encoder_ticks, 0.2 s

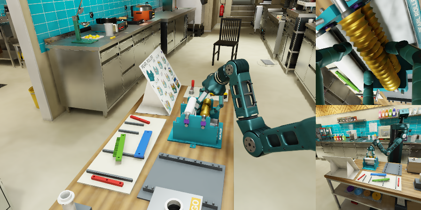R joints 78 41 108 6 -96 -163, 237 -512 132, 30 -15 -94, -6 98 -18, 61, tips 0 -39 153, 34 20 153, -33 19 152. Torso joints 574. Base. Camera 554 308 603, -13 -88 -47, -99 16 -3
2939,2511,3275,2120,953,193,61,0,-39,153,34,20,153,-33,19,152,574,0,0,2048

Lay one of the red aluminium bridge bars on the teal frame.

2944,2527,3284,2124,928,194,60,0,-39,153,33,20,153,-33,19,152,574,0,0,2048
